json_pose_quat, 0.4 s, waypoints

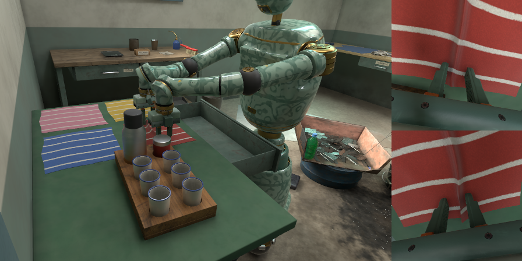R 638 -126 814, 0 1 -100, 100 -2 0, 29. L 641 58 814, 0 0 -100, -100 1 0, 30. Base. Camera 979 850 1297, -46 -76 -45, -87 49 6
{"right": {"position": [0.638, -0.126, 0.814], "rotation": [0.006, -0.714, -0.700, -0.003], "gripper": 0.029}, "left": {"position": [0.641, 0.058, 0.814], "rotation": [0.001, 0.703, -0.711, 0.001], "gripper": 0.030}, "base": [0.000, 0.000, 0.000]}

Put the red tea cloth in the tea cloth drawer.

{"right": {"position": [0.638, -0.126, 0.810], "rotation": [0.009, -0.714, -0.700, -0.003]}, "left": {"position": [0.640, 0.058, 0.810], "rotation": [0.002, 0.702, -0.712, 0.000], "gripper": 0.029}}
